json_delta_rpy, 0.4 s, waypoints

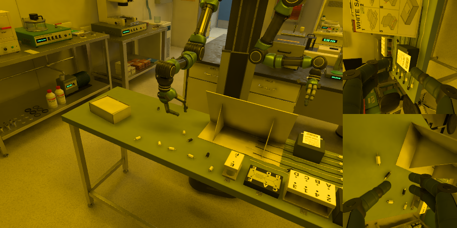R 605 -263 1010, -18 59 -79, -23 75 62, 30, tips 0 -24 146, 12 23 147, -12 23 146. L 331 383 1042, 86 -23 -46, -45 11 -89, 36, tips 0 27 145, 12 -26 147, -12 -26 146. Base. Camera 1600 -76 1608, -83 -20 -52, -25 97 4

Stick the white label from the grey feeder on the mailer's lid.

{"right": {"position": {"x": -0.1, "y": 0.5, "z": 0.2}, "thumb": {"thumb_x": 0.0, "thumb_y": -0.2, "thumb_z": 0.1}, "index": {"index_x": 0.0, "index_y": -0.1, "index_z": 0.1}, "middle": {"middle_x": 0.0, "middle_y": 0.3, "middle_z": 0.1}}, "left": {"position": {"x": 104.3, "y": 40.6, "z": -101.4}, "rotation": {"roll": -3.9, "pitch": -14.7, "yaw": 0.6}, "thumb": {"thumb_x": 0.0, "thumb_y": -0.4, "thumb_z": 0.0}, "index": {"index_x": 0.0, "index_y": 0.6, "index_z": -0.1}, "middle": {"middle_x": 0.0, "middle_y": 0.4, "middle_z": -0.1}}, "base": {"forward": 0.0, "left": -0.2, "turn_left": 0.0}}
